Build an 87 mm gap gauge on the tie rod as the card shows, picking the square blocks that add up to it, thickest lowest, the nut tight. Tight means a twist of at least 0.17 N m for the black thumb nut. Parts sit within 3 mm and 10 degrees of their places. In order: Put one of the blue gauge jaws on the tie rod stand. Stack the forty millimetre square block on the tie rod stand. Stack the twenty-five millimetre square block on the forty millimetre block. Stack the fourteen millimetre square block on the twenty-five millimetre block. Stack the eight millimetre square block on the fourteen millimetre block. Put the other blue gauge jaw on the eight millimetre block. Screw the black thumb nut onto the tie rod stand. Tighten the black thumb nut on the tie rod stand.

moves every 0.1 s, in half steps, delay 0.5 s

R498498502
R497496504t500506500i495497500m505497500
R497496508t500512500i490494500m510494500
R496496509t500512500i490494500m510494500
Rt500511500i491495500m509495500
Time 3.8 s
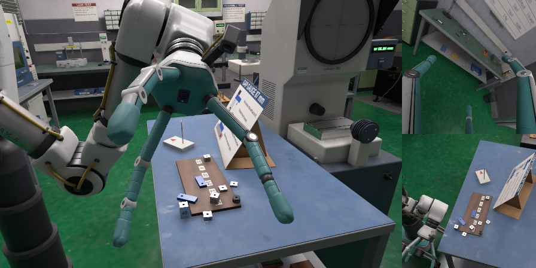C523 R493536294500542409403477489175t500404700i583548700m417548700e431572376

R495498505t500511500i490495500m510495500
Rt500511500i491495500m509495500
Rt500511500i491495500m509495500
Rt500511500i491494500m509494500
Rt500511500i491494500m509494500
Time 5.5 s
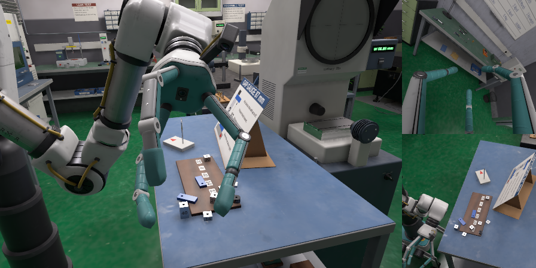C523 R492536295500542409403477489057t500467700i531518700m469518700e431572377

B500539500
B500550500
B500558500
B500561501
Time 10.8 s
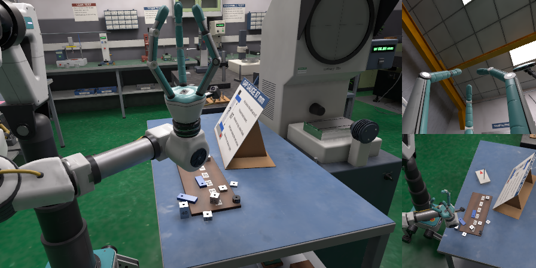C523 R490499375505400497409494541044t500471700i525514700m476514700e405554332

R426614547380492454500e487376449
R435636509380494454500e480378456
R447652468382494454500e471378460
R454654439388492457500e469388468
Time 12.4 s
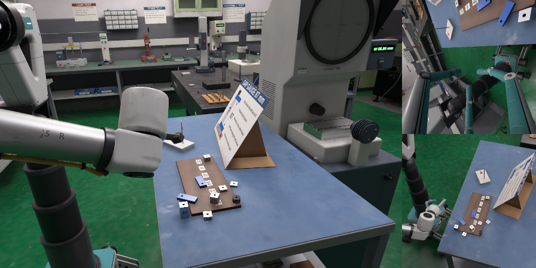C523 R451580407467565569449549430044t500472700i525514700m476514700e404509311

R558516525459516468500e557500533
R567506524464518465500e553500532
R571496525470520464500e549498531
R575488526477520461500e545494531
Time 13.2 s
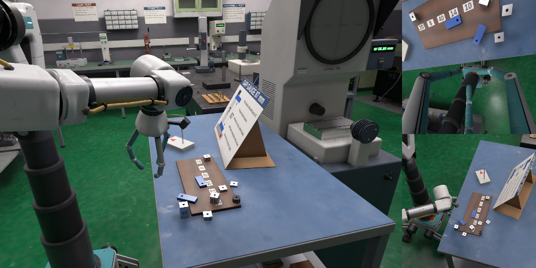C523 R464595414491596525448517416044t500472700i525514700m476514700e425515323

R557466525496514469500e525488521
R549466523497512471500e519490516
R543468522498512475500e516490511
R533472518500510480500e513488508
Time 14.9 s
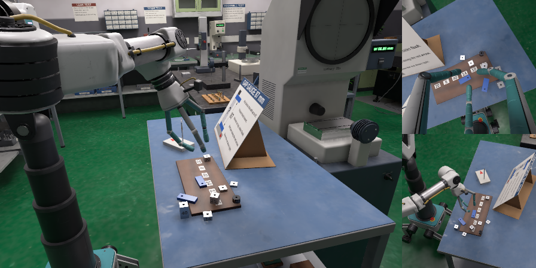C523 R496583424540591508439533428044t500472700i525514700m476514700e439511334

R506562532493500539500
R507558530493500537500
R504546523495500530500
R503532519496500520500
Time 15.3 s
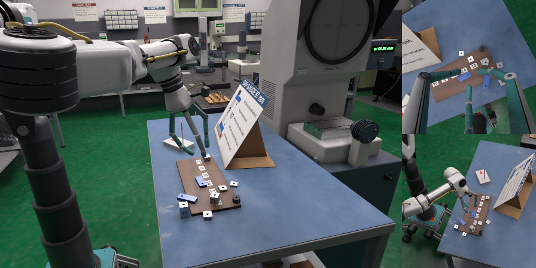C523 R496590426527596505435522427044t500472700i525514700m476514700e445514340

R500516510498500512500
hold
R498500502
hold
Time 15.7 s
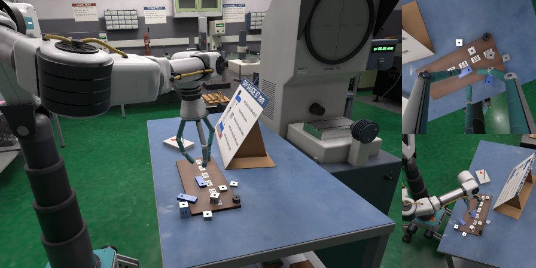C523 R496600431505600501432504427044t500472700i525514700m476514700e451519352

hold
hold
R498512502
R498528502
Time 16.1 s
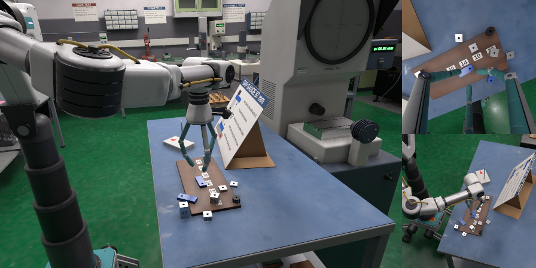C523 R496603432500600500432500427044t500472700i525514700m476514700e453520355

R498554502
R498570502
R497574504
R498564502
R498546502
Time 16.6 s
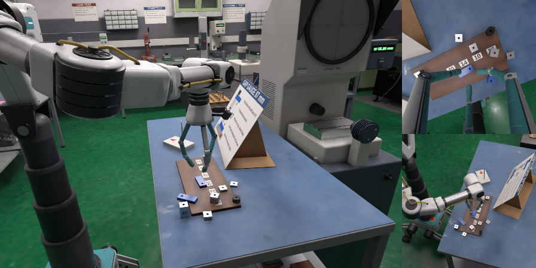C523 R496605432500600500432500427044t500472700i525514700m476514700e453521355

R498528502
R498514502
hold
hold
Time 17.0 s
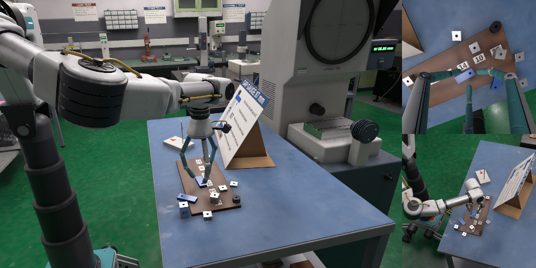C523 R496618432500600500432500427044t500472700i525514700m476514700e452526357

Rt500506500i495497500m505497500
hold
Rt500506500
Rt500506500i496497500m505497500
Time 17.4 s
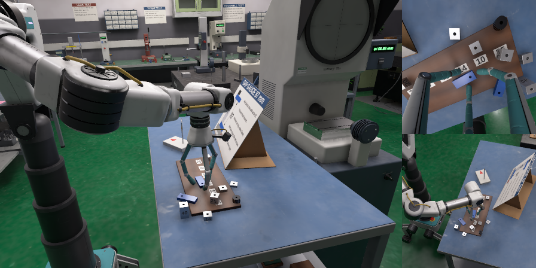C523 R496620432500600500432500427044t500472700i525515700m475515700e451528357

Rt500506500i496497500
Rt500506500i496497500m505497500
Rt500502499i499499499m502499499
Rt500506498i493496498m507495498
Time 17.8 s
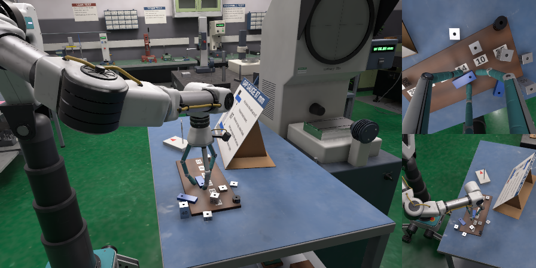C523 R496620432500600500432500427034t500478700i521512700m479512700e451528357

Rt500510497i488493496m512492496
Rt500512496i485491495m515491495
Ri487492495
hold
Rm514491495
Ri488493496
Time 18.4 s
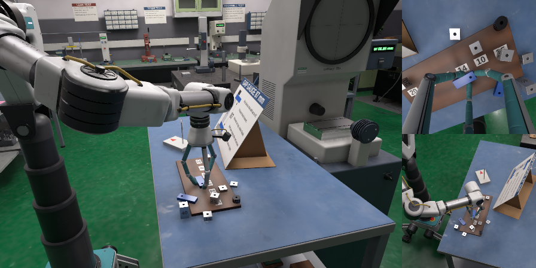C523 R496621432500600500432500427025t500483700i517510699m483510699e451528357

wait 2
R498490502
R498480502
R498458502t500508498i490494497m512492496
R497434504500500498500t500507498i492495498m510493497
R494404511501498494500
R488384522504496491500t500508498i490495497m511492496
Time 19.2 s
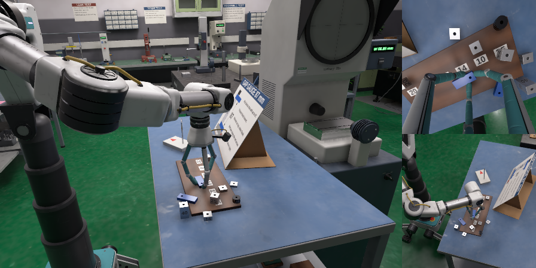C523 R496620432500600500432500427024t500483699i516510699m483510699e451528357

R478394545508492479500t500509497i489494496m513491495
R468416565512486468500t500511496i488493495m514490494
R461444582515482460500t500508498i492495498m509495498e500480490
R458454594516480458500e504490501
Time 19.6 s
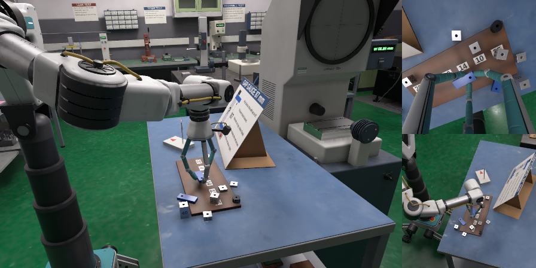C523 R496609433502600501432502427025t500483699i516510699m483511699e452524355

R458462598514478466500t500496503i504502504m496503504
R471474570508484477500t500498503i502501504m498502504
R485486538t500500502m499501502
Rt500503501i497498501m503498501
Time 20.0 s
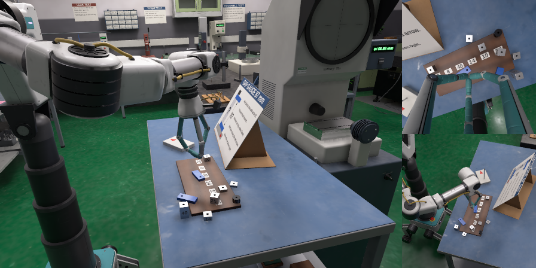C523 R493596442517598507438516423000t500493696i505504695m495502695e452519353

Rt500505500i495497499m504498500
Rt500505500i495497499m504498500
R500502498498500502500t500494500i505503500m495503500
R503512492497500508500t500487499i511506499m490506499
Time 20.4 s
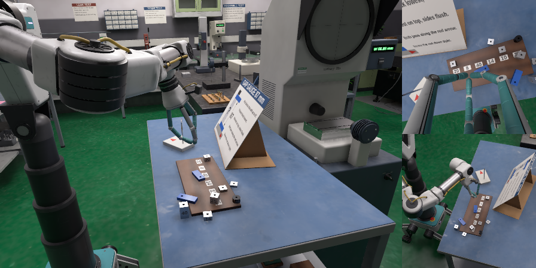C523 R489591455531594515450530419005t500491699i508505700m493504699e454519356

R510528479493500517500t500483500i515508500m485508500
R518548467487502526500t500484500i514508500m486508500
R526562456484502534500i509505500m491505500
R529570452481502539500
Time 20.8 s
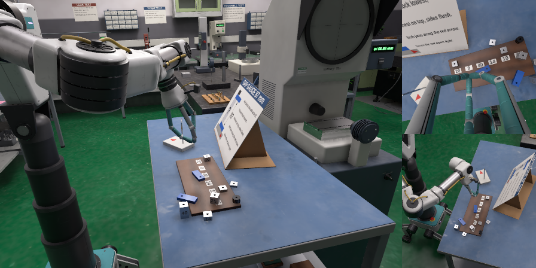C523 R489591455531594515450530419001t500493700i506504700m494504700e454519356

R526564458483502536500
R518548467487502528500
R510530479493502517500
R504514491497500508500
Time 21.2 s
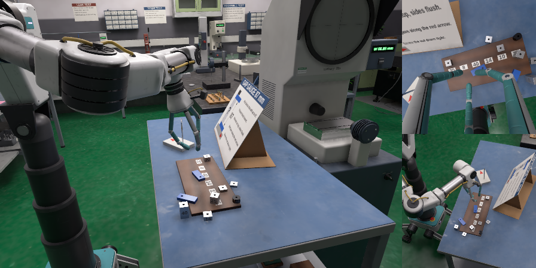C523 R491599449519598509446518418041t500472700i523513700m477513700e454520358

hold
hold
hold
R498514502
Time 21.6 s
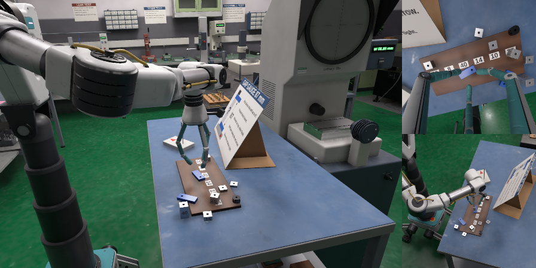C523 R494608443501600501444501417044t500471700i524514699m476514699e456523362

R498530502
R498550502
R498556502498502500500
R497550504
R497534504
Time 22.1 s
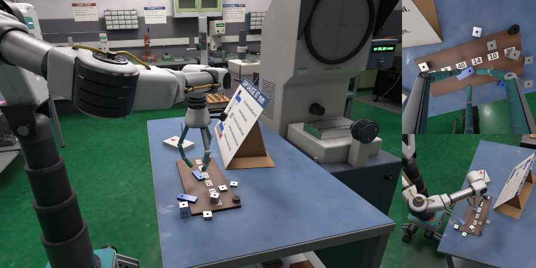C523 R494609442500600500444500417044t500471700i524514699m476514699e456524363

R498518502
hold
hold
Rt500503500i498499500m502499500
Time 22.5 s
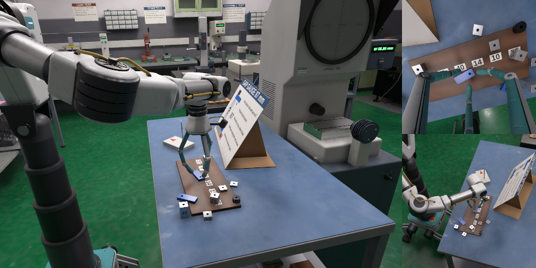C523 R494617442500600500443500418044t500471700i524514699m476514699e455527365

Rt500505500i496498500m504498500
hold
Rt500505500i496498500m504497500
R498500500500500500500t500505500i496497500m504498500
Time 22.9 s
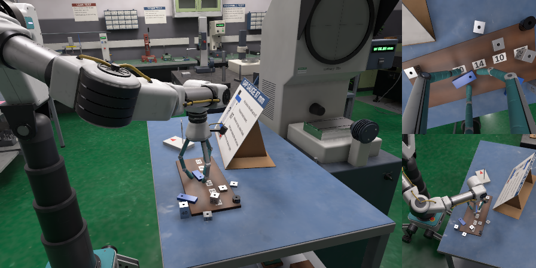C523 R494621442500600500443500418043t500472699i524514699m476514699e455528365

Rt500505500m504498500
Rt500505500i496498500m504498500
Rt500505500i496498500m504498500
Rt500502499i498499499m502499499
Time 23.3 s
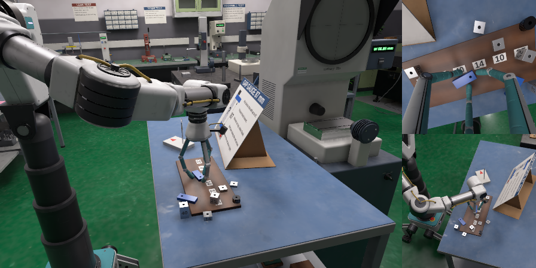C523 R494621442500600500443500418036t500476699i521513699m479513699e455528365

Rt500505498i493495498m507495498
Rt500509497i488492496m512492496
Rt500511496i486492495m514492495
hold
Rt500510497
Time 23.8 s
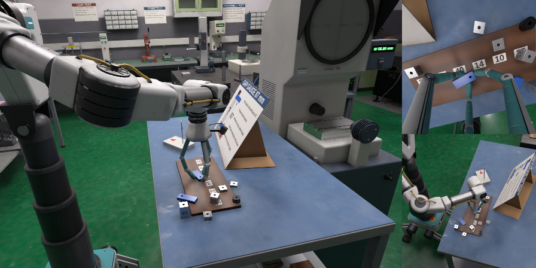C523 R494621442500600500443500418026t500481699i517510699m483510699e455528365

Ri488493496
Rm512492496
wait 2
R498492502
R498484502
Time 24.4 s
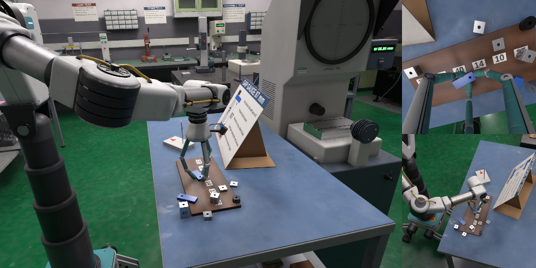C523 R494621442500600500443500418024t500482699i516509699m484510699e455528365

R498478502t500508498i490495497m511493496
R498476502t500506499i493496498m509494497
R498482502
R498488502t500507498i492496498
Rt500509497i491495497m510493496
Rt500510497i489494497m512492496
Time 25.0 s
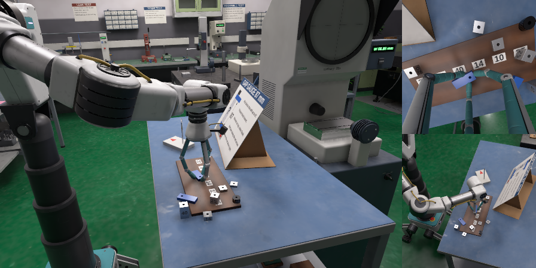C523 R494619442500600500443500418024t500482699i516509699m484510699e455528364

Rt500510497i489493496m513491495
hold
R498492502
R498486502
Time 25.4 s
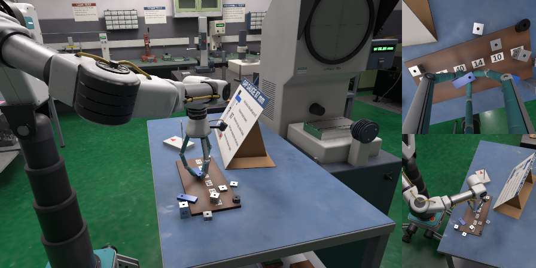C523 R494617442500600500443500418024t500482699i516510699m484510699e455527364

R498470502
R496456501
R494432509502498498500
R490408519503496494500
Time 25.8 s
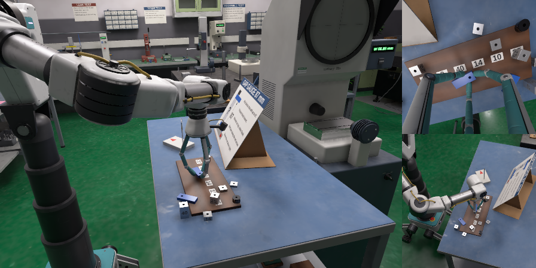C523 R494617442500600500443500418024t500482699i516509699m484510699e455527364

R481398537507494485500
R470410562511488476500
R458426586514484468500
R452440607516480466500
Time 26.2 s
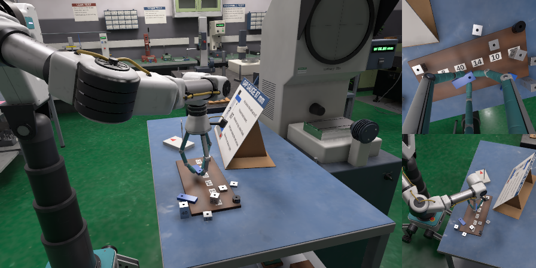C523 R494612442500600500443500418024t500482699i516509699m484510699e456524363

R449446621515478472500
R448452629511476482500
R449458633503476494500
R452466638495476507500i489495496m512490495e536486625
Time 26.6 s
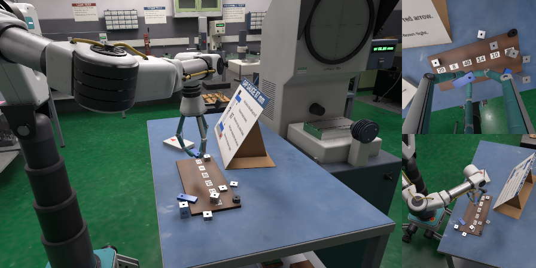C523 R492597449510599505448509415024t500482699i516509699m484510699e457519362

R456476640489478518500
R459486637481480525500
R463492625479482529500
R467496612479484529500i491494497m513491495
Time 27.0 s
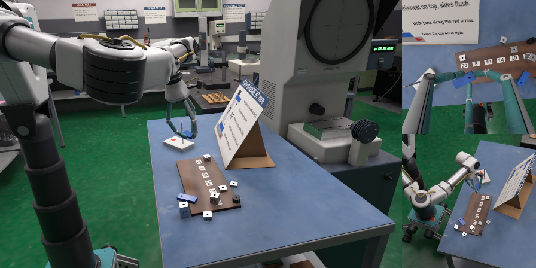C523 R485588470523596515461523411024t500482699i516509699m484510699e461518373

R473496591483488525500
R480498565489492518500
R487498540492496511500
hold
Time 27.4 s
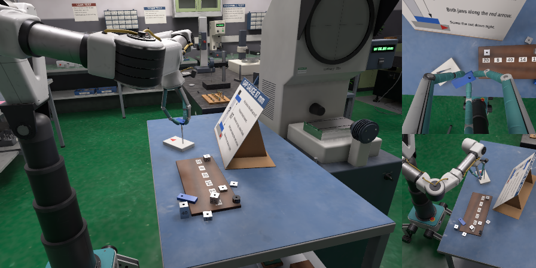C523 R477585492512599509471512405024t500482699i515509698m483509699e466516401

hold
hold
hold
R504500511502498500500
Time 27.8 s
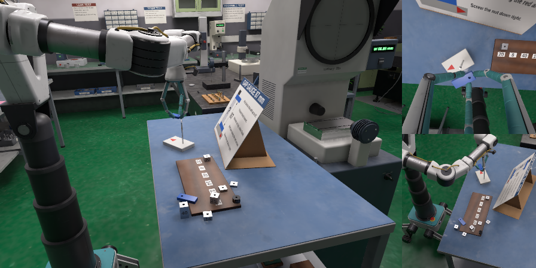C523 R472585507496600499477498403024t500482699i515509698m483509699e464515419

R511502520
R515504527502496500500
R514506525
R511508518
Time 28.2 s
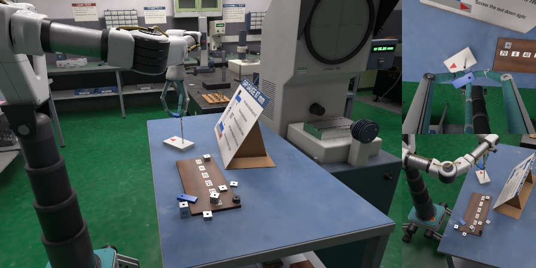C523 R472585507496600498477497403024t500482699i515509698m483509699e464515420

R504508509
R499508504
R498508502
R498508502t499510497i492494498m514491495
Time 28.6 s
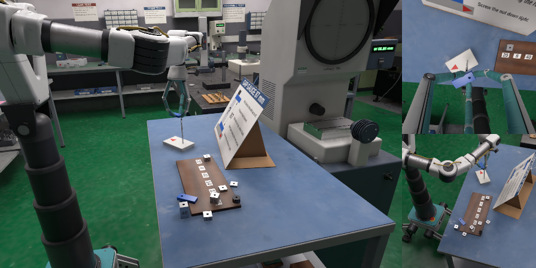C523 R474586511495600499479498402024t500482699i515509698m483509699e463515424

R498506502
R498504502
hold
hold
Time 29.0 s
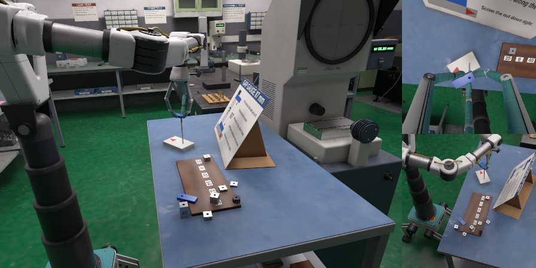C523 R475588512495600499479498402024t500482699i515509698m483509699e463516425

hold
R498504502502502498500
R496510501502506498500
R496516499505506497500t499510497i491495497m513489495
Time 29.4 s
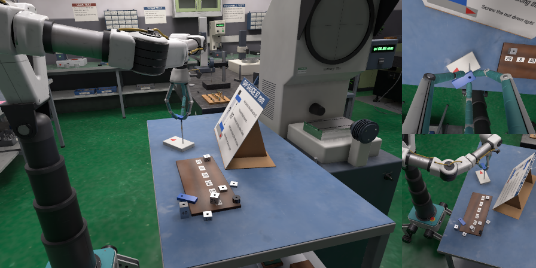C523 R475589512495600499479498402024t500482699i516509699m484510699e463516425

R496516501502506498500
R496514501502504498500
R496510501
R498506502
hold
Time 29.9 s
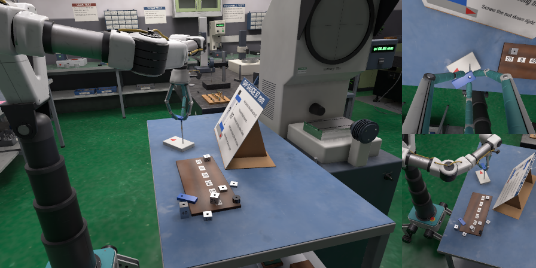C523 R475590512496600500477499403024t500482699i516509699m484510699e463517424

hold
hold
hold
R496512501
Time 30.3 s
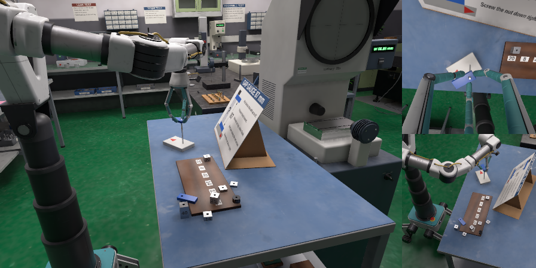C523 R475593512497600502475501403024t500482699i516509699m484510699e462518423

R498530502
R498556502500498500500
R498572502
R496584501
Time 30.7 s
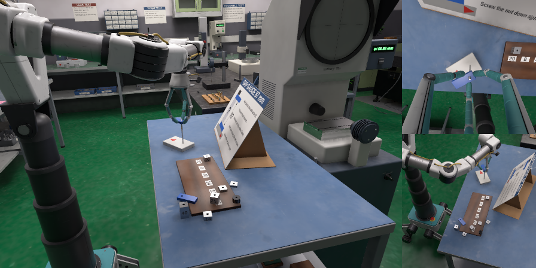C523 R475594512497600502475501403024t500482699i516509699m484509699e462519423

R498586502500498498500
R496574501
R498558502
R498538502
